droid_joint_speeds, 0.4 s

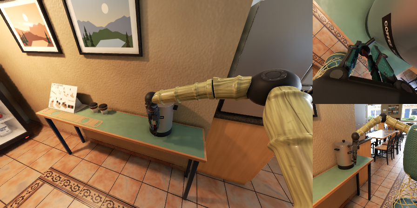R joints 115 1 67 93 -73 -68 48, 677 245 944, 14 0 -99, 60 -79 8, 29. Torso joints 580. Base. Camera 135 31 1454, 82 30 -50, 34 -94 0

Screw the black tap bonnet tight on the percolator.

[-0.11, 0.04, 0.12, 0.00, -0.13, -0.13, -1.62, 0.74, 0.000, 0.000, 0.000, 0.000]
